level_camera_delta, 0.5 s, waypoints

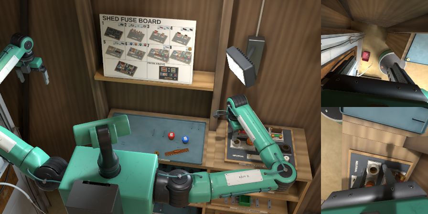R 324 1291 1144, 1 100 0, -23 1 97, 46. L -606 1045 1276, 0 100 0, 99 0 -15, 110. Base. Camera 1387, -1 69 72, 100 2 0

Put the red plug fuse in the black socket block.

R312500531500428500500 L499500500500500500500 B500500500
